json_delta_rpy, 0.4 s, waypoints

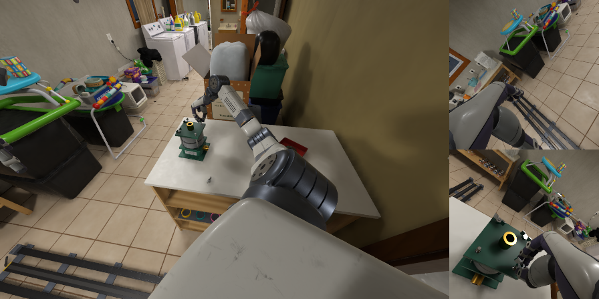R 552 -574 203, 0 0 -100, 97 23 0, 8, tips 15 34 125, 23 57 125, 6 57 125, -10 42 56, -22 42 51. L 626 -5 405, 0 0 -100, -100 0 0, 96, tips 15 12 123, 21 -106 124, 4 -106 125, -13 -107 122, -28 -104 102. Base. Head -58 46. Camera 93 -69 660, 37 -60 -72, -85 -52 0

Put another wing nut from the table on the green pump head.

{"right": {"position": {"x": -0.8, "y": 0.1, "z": -1.1}, "rotation": {"roll": -0.3, "pitch": -0.3, "yaw": 0.0}, "grip": 0.00, "thumb": {"thumb_x": 2.2, "thumb_y": 18.7, "thumb_z": -6.1}, "index": {"index_x": -1.7, "index_y": -9.4, "index_z": -3.4}, "middle": {"middle_x": -0.5, "middle_y": -7.9, "middle_z": -3.9}, "ring": {"ring_x": -0.2, "ring_y": 0.2, "ring_z": -0.2}, "little": {"little_x": 0.4, "little_y": 0.0, "little_z": -0.1}}, "left": {"position": {"x": -0.8, "y": 0.1, "z": 0.5}}, "base": {"forward": -0.1, "left": 0.0, "turn_left": 0.0}}
